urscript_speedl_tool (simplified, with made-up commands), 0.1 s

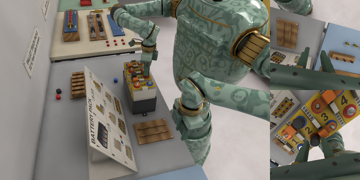R 64 572 761, 0 100 0, 23 0 97, 33. L 168 557 388, 0 100 0, 24 0 -97, 32. Base. Camera 772, 1 68 74, 100 -1 0

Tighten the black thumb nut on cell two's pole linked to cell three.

right: speedl(in_tool([0.001, 0.000, 0.003, 0.01, 0.00, -2.24]), a=5)
right: rq_move(178)
left: speedl(in_tool([0.000, 0.000, 0.000, 0.00, 0.00, 0.00]), a=5)
left: rq_move(181)
set_base([0.000, 0.000, 0.00])
